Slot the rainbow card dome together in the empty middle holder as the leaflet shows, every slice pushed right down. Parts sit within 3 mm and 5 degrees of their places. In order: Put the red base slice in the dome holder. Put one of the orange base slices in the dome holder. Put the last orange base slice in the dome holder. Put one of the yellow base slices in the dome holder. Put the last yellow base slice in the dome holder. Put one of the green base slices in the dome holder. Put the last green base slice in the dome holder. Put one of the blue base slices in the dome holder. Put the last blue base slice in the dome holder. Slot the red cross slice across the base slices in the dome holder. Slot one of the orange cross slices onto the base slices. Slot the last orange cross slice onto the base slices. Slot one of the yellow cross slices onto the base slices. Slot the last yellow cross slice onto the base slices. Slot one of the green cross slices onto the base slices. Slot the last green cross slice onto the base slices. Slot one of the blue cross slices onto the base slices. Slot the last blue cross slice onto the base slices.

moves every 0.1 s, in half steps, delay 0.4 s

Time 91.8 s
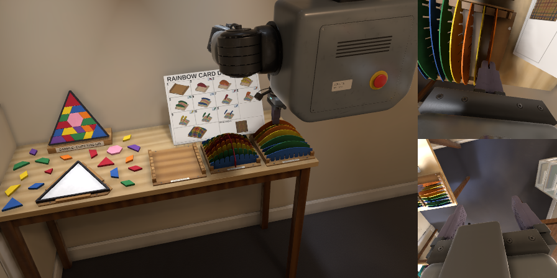C532 R658611604500600500597500523094e684520535 L563691582500600500479500598002e509591544

L449432473500540500500e444412491
L425456459499560502500e424432481
L407476449497574501500e409450471
L401492448498580499500e402472463
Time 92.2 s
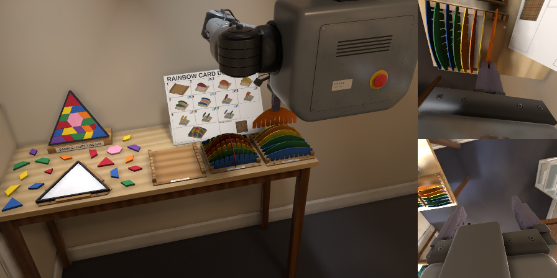C532 R658611604500600500597500523094e684520535 L561674581500600500483500599002e505579545

L398500445500582500500
L398502445500584500500
L401500447500582500500
L403500448500580500500
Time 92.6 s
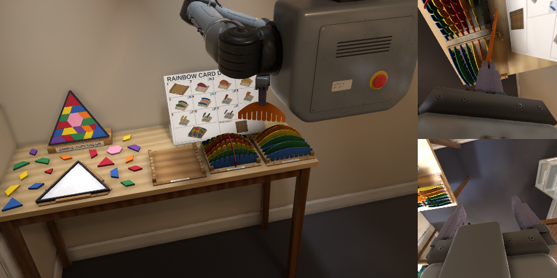C532 R658611604500600500597500523094e684520535 L544665572500600500531500595002e489564541

L414500453500572500500
L430500461499558502500
L454504476499538502500
L475506487500520500500
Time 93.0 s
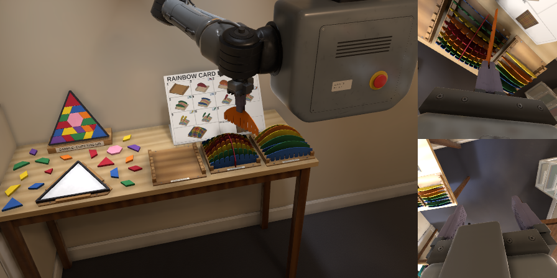C532 R658611604500600500597500523094e684520535 L522665560500600500581499558002e468559530

L489510494500508500500e488516492
L498514499e490524497
L500512500
hold
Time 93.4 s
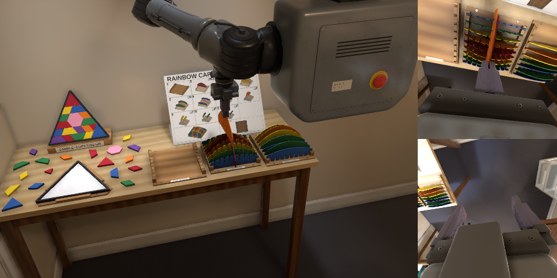C532 R658611604500600500597500523094e684520535 L508666552500600500597500524002e456556520

hold
hold
L502508501
L502518501
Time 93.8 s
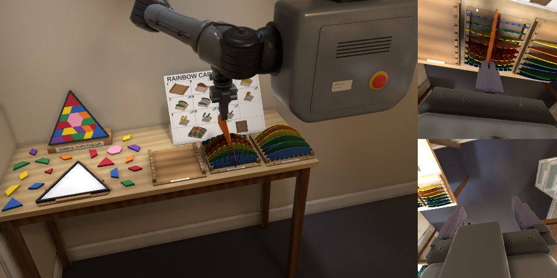C532 R658611604500600500597500523094e684520535 L507668552500600500598500522002e455560519

L500534500
L500546500e499538506
L500552500e496552503
L500552500
L498548499
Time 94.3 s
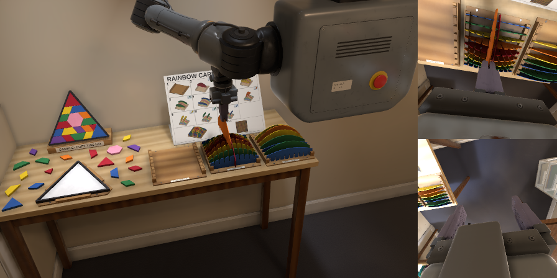C532 R658611604500600500597500523094e684520535 L508670552500600500598500522002e455561519

L500540500
L500530500
L500516500
hold
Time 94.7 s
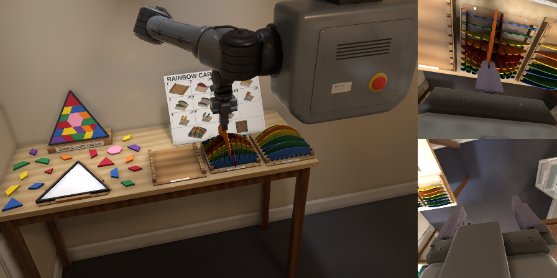C532 R658611604500600500597500523094e684521535 L508680552500600500598500522002e455571521

hold
hold
L500500500500500500510
L500500500500500500507
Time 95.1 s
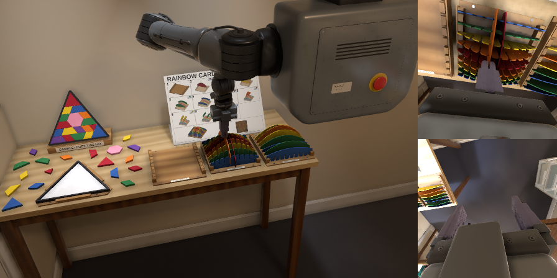C532 R658611604500600500597500523094e684521535 L508688552500600500598500522002e456575522

hold
hold
hold
hold
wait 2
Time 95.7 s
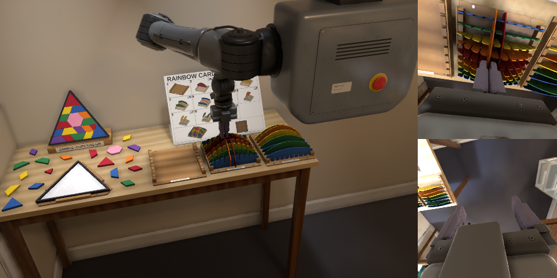C532 R658611604500600500597500523094e684521535 L507688552500600500598500522007e456575522

L500496500
L500494500500492500503
L500494500500468500500
L500496500500442500500
L498500499500422500500
L500500500500410500500e491516491
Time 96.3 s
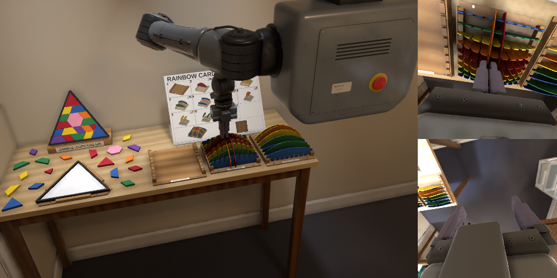C532 R658611604500600500597500523094e684521535 L507687552500600500597500523007e456575522

L498500499500406500500
L500500500500404500500e493516492
L498500499500404500500
L500500500500408500500
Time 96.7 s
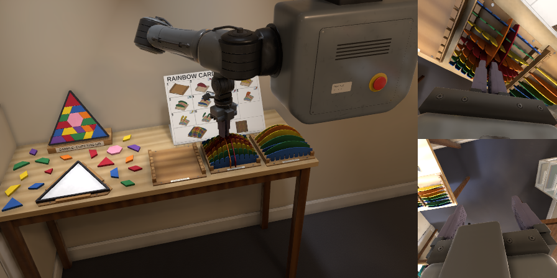C532 R658611604500600500597500523094e684521535 L507687552500600500575500566010e455577520

L498502499498426499500e501510498
L500506500498446499500
L499510502500472500500
L500512500500492500500
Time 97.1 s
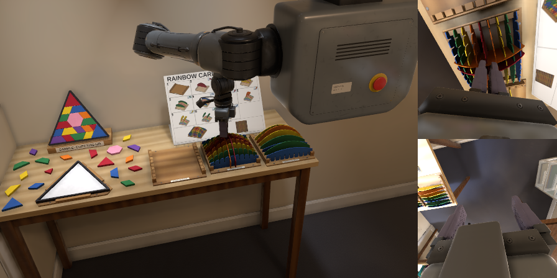C532 R658611604500600500597500523094e684521535 L507687552500600500512500599010e453581518

L500510500
L500506500
hold
hold
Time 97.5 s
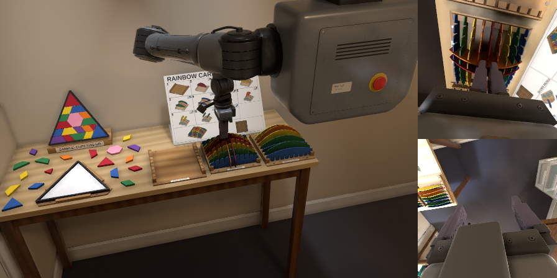C532 R658611604500600500597500523094e684521535 L507688552500600500479500598010e453583518

L500492500
L500478500
L502464501
L506460501
L525474508
L550490517
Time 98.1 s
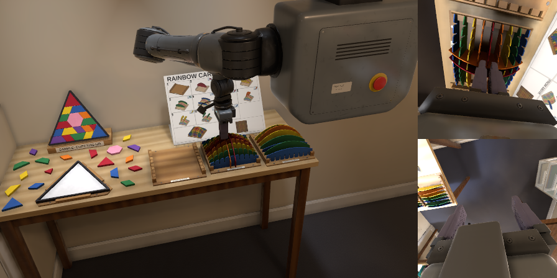C532 R658611604500600500597500523094e684521535 L507688552500600500479500598010e453583518

L581498526e560502558
L602500533
L614500537
L618500537
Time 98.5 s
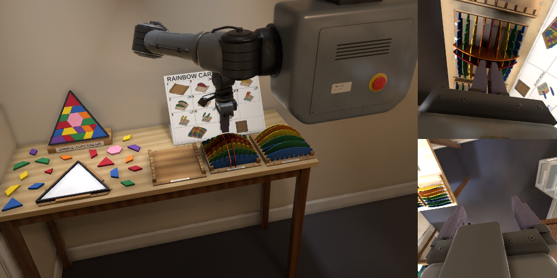C532 R658611604500600500597500523094e684521535 L508682552500600500479500598010e453580518

L618500537
L616498537e608502547
L605500532
L589502528
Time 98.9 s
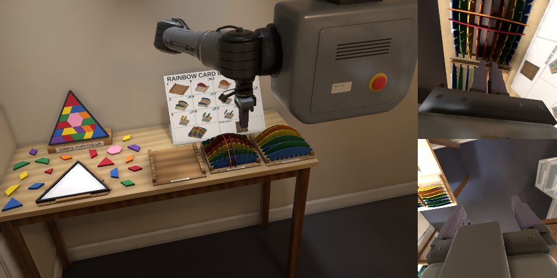C532 R658611604500600500597500523094e684521535 L527681559500600500479500598010e470582532

L562516519
L537530512
L515544506
L505550503
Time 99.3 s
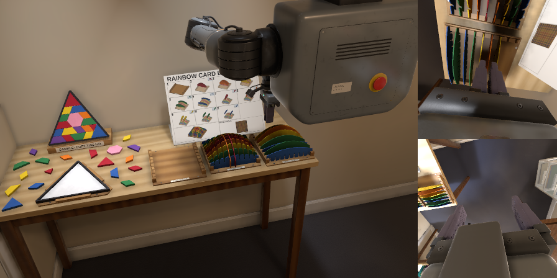C532 R658611604500600500597500523094e684521535 L556681568500600500479500598010e493584543

L500538500
L500518500
L497506501
hold
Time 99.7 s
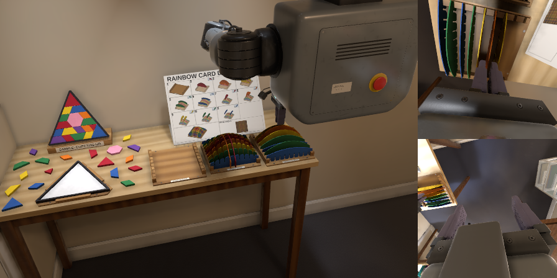C532 R658611604500600500597500523094e684521535 L565687571500600500479500598010e504588544

hold
hold
L500500500500500500490
hold
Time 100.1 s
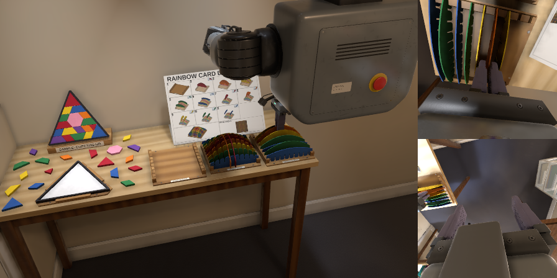C532 R658611604500600500597500523094e684521535 L565693571500600500479500598010e505592544

hold
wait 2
L500500500500500500500
hold
hold
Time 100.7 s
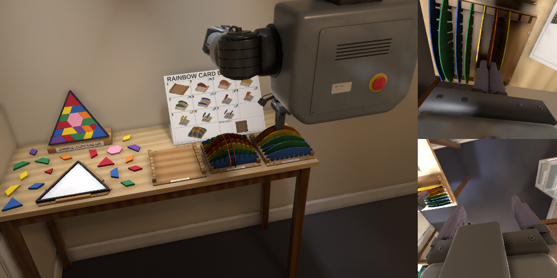C532 R658611604500600500597500523094e684521535 L565693571500600500479500598006e505592544

L500492500
L500478500
L500450500
L498424499500502500500e486448506
L487412495499512502500e481428506
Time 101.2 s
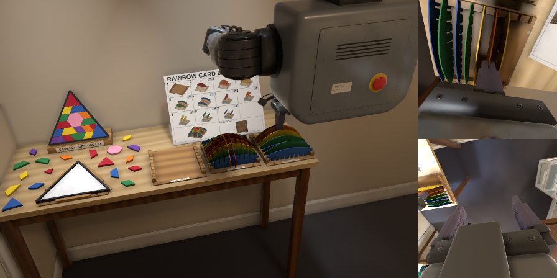C532 R658611604500600500597500523094e684521535 L565693571500600500479500598002e505592544

L473412491497526501500e467430499
L450430483497546501500e446442492
L431454478500564500500e430450482
L418478471500574500500
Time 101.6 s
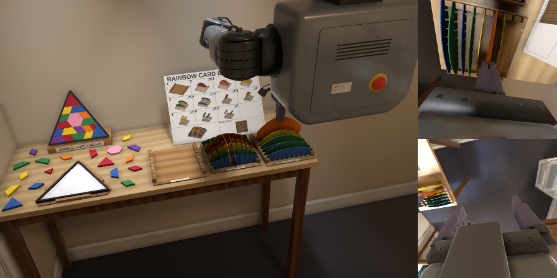C532 R658611604500600500597500523094e684521535 L565682571500600501479499598002e503585545

L416492470500578500500
L415500469500580500500
L414500471500582500500
L414500471499580502500e435474460
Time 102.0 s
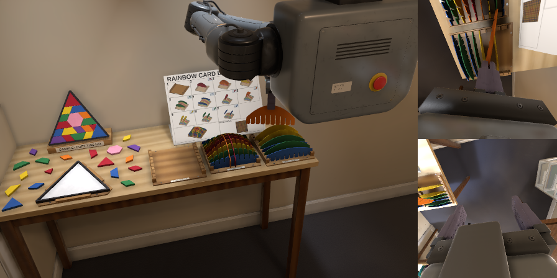C532 R658611604500600500597500523094e684521535 L553666566500600500520500598002e491572543

L418500471499578502500e441472458
L430500475498568499500e445480458
L442500481498554499500e458484465
L462502487500536500500e470494475
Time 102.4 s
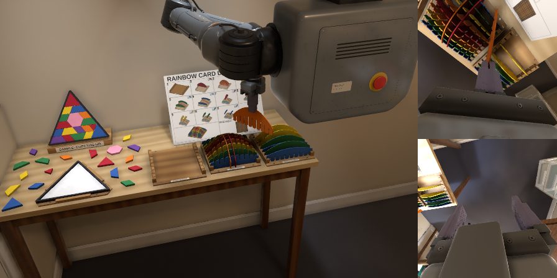C532 R658611604500600500597500523094e684521535 L533666560500600500573500568002e474566535

L479504493502520501500e484500487
L493510496500508500500
L500514500500502500500
hold
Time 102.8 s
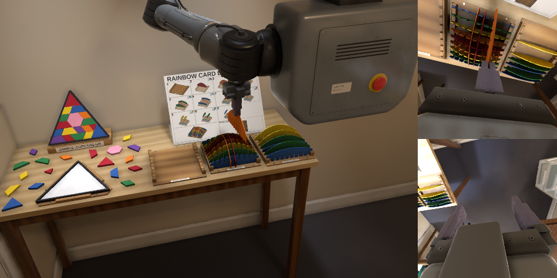C532 R658611604500600500597500523094e684521535 L519666555500600500596500528002e462561526

L500502500
hold
hold
L500510500
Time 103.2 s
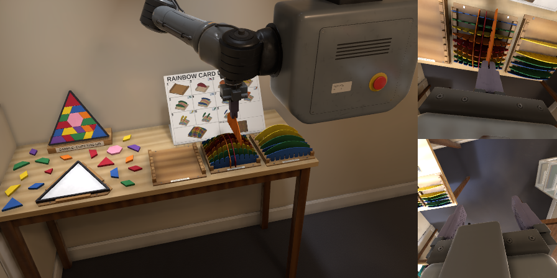C532 R658611604500600500597500523094e684521535 L517668554500600500598500522002e460562525

L500520500
L500534500
L499546502
L500552500
L500552500
